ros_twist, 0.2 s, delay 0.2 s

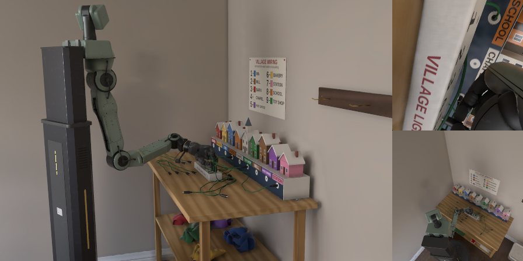R 526 -300 59, -32 -88 -34, 94 -34 -2, 0, tips 21 42 129, 25 66 132, 8 54 76, -14 52 67. Base. Camera -1096 -1793 613, 70 69 -17, 70 -71 -2

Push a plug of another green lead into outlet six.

twist: {linear: {x: -0.003, y: 0.001, z: -0.022}, angular: {x: 0.00, y: 0.00, z: 0.00}}
gripper: {position: 0.000}
thumb: {thumb_x: 0.000, thumb_y: 0.000, thumb_z: 0.000}
index: {index_x: 0.000, index_y: 0.000, index_z: 0.000}
middle: {middle_x: 0.000, middle_y: 0.000, middle_z: 0.000}
ring: {ring_x: 0.000, ring_y: 0.000, ring_z: 0.000}
cmd_vel: {linear: {x: 0.000, y: 0.000}, angular: {z: 0.00}}
